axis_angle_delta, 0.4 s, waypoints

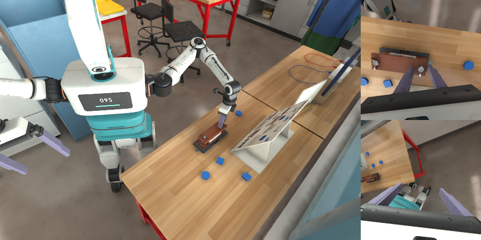R 420 -154 394, -3 26 -97, 19 -95 -26, 128. L 87 579 96, 0 0 -100, -77 63 0, 50. Base. Camera 777 199 948, -65 12 -75, 14 99 4

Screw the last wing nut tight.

right rotation: -0.84 0.25 -0.48 0.7
left position: 0.0 0.0 0.1; rotation: 0.00 0.00 1.00 47.3
base: 0.0 0.0 0.0
